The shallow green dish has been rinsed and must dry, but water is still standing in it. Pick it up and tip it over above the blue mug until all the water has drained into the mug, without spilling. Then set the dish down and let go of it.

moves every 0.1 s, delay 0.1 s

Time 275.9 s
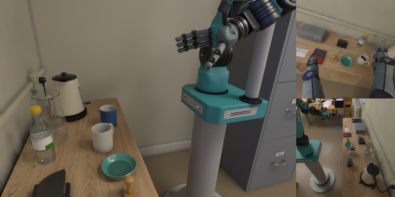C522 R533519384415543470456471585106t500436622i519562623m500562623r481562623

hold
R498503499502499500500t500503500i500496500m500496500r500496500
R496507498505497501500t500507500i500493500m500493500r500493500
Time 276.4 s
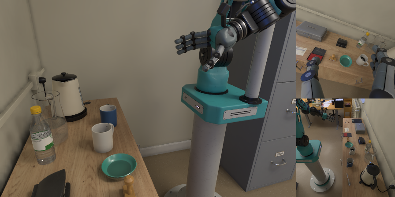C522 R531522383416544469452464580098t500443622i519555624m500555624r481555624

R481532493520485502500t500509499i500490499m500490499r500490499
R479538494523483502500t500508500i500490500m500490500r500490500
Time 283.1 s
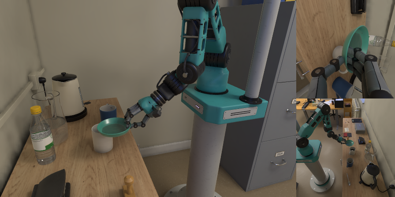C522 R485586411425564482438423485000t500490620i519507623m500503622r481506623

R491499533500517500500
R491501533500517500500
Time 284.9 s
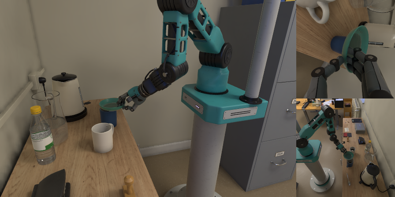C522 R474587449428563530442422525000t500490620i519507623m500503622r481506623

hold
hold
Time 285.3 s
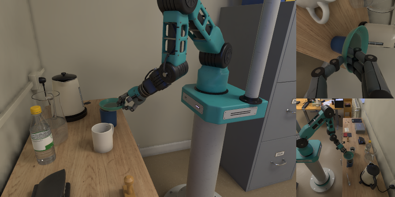C522 R474587449428563530442422525000t500490620i519507623m500503622r481506623

hold
hold
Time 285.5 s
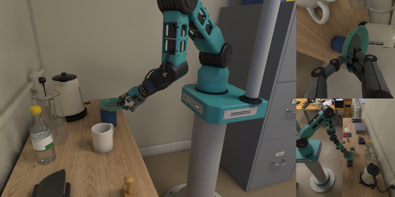C522 R474587449428563530442422525000t500490620i519507623m500503622r481506623

hold
R498498498498502499500
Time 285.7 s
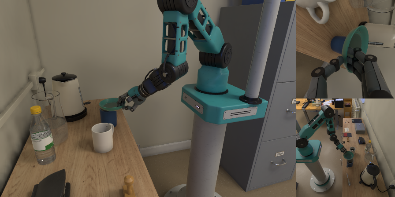C522 R474587449428563530442422525000t500490620i519507623m500503622r481506623

R496497496496505498500
R494495494494508497500
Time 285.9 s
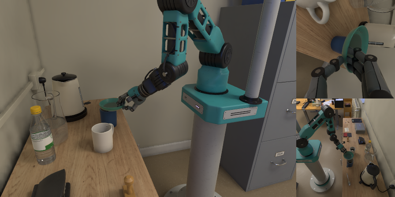C522 R474586448430565530442424528000t500490620i519507623m500503622r481506623

R492495493492509496500
R491495493491510495500
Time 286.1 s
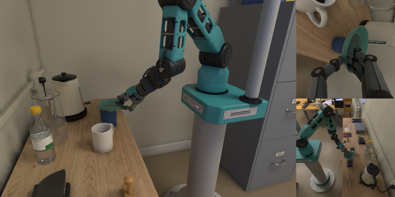C522 R472585447434568531442427535000t500490620i519507623m500503622r481506623

R490495493490510495500
R490494494490510496500
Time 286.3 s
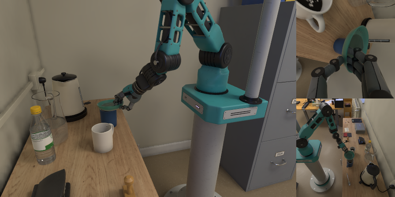C522 R471585445439573531442432545000t500490620i519507623m500503622r481506623

R491494496490510496500
R493495497491509497500
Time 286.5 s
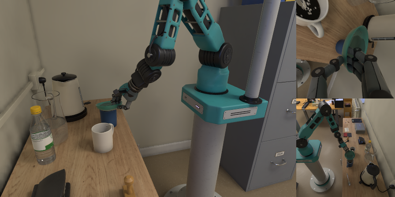C522 R469584444443577530444437554000t500490620i519507623m500503622r481506623

R493496498492508498500
R493496499492508498500t500523487i500482490r500482489
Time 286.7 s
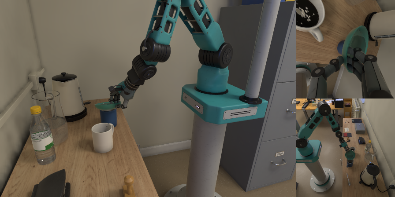C522 R467583444447580529446442561000t500490620i519507623m500503622r481506623

R494496499492507497500
R494496499492506498500
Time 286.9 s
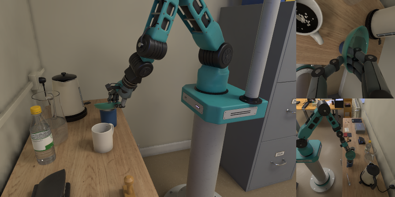C522 R466582443450583527449447568000t500490620i519507623m500503622r481505622

R495496499492506498500
R495496500492507498500
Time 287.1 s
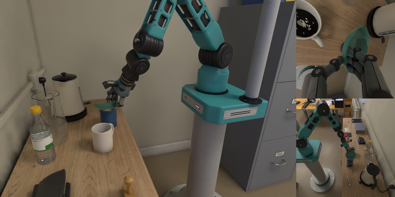C522 R465582443453585524451452573000t500490620i519507623m500503622r481505622

R494495501492506498500
R494495501492506499500
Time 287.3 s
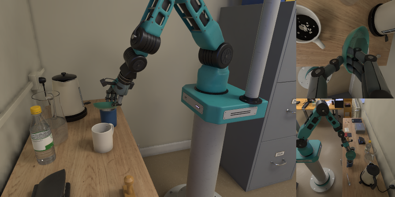C522 R464581443456587521454458578000t500490620i519507623m500503622r481505622

R495496501492506499500
R495496501492506499500
